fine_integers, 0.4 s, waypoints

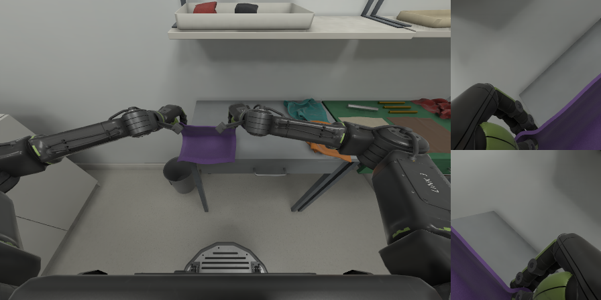R 581 -29 873, 37 11 -92, 89 26 38, 0, tips 16 37 126, 24 48 125, 5 50 127, -10 43 56, -22 42 51. L 581 180 868, 36 -10 -93, -89 25 -37, 0, tips 16 -41 123, 23 -55 125, 6 -54 124, -10 -43 56, -22 -42 51. Base. Head 0 50. Camera 100 1 1279, 64 0 -77, 0 -100 0
58056,-2902,87325,17251,22957,4536,0,1573,3687,12565,2434,4816,12505,520,5025,12683,-970,4327,5564,-2195,4176,5051,58066,17964,86799,-17408,22908,-4476,0,1586,-4100,12309,2319,-5522,12504,645,-5387,12397,-1018,-4291,5590,-2193,-4168,5072,0,0,0,-2,8701

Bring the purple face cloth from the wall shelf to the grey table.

51018,-2968,84506,15581,20726,7859,1,1695,5642,11872,2127,4008,12203,506,4025,12153,-979,4348,5550,-2163,4178,5048,50937,17882,84040,-15640,20691,-7841,0,1678,-5132,11913,2175,-4828,12235,593,-5087,12196,-1032,-4317,5583,-2146,-4147,5102,3,11,1,-3,8699
